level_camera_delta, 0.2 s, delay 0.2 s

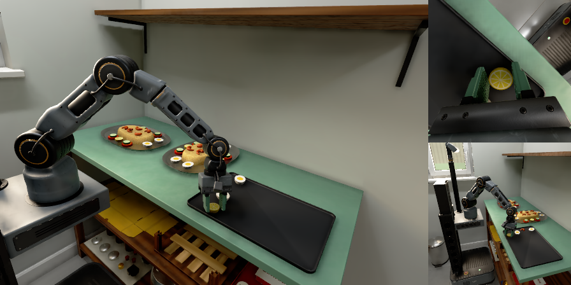R 40 464 615, 6 97 -25, -97 0 -25, 40. Base. Camera 495, 3 38 93, 100 -8 0

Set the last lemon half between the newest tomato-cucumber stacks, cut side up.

R500496500500500500497 B500500500
